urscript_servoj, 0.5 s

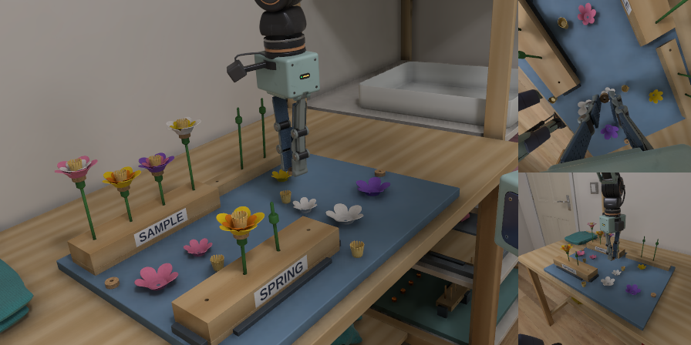R joints -8 40 20 100 -19 43 -61, 498 202 125, 1 0 -100, 99 16 1, 20. Torso joints 367. Base. Camera -259 545 470, 86 -32 -40, -38 -92 -10
servoj([-0.1477, 0.6955, 0.3483, 1.7471, -0.3301, 0.7491, -1.0717])
rq_move(218)
set_torso([0.367])
set_base([0.000, 0.000, 0.0000])

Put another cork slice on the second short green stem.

servoj([-0.3185, 0.5424, 0.3952, 1.8686, -0.2921, 0.7816, -0.8640])
rq_move(225)
